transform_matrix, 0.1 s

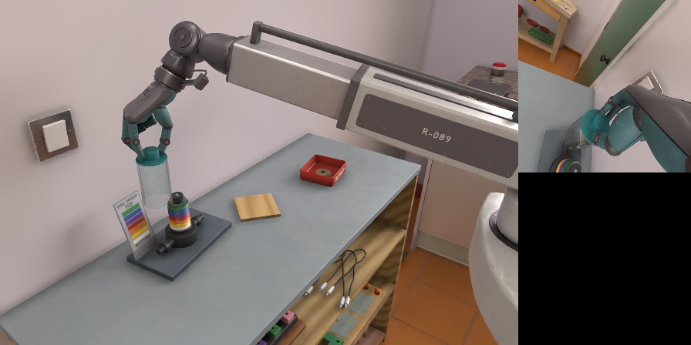R 783 35 1154, 0 0 -100, 70 71 0, 26, tips 15 26 122, 24 68 123, 6 65 123, -8 29 65, -17 31 57. Base. Camera 328 713 1535, 27 -83 -48, -95 -31 -1
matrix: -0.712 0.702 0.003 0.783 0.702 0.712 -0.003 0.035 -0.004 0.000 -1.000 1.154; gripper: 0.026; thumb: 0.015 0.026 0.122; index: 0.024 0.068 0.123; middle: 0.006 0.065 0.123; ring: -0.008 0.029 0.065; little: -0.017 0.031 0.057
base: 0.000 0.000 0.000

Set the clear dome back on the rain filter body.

matrix: -0.771 0.637 0.001 0.779 0.637 0.771 -0.008 -0.012 -0.006 -0.005 -1.000 1.161; gripper: 0.011; thumb: 0.017 0.044 0.117; index: 0.023 0.058 0.121; middle: 0.006 0.057 0.119; ring: -0.008 0.029 0.064
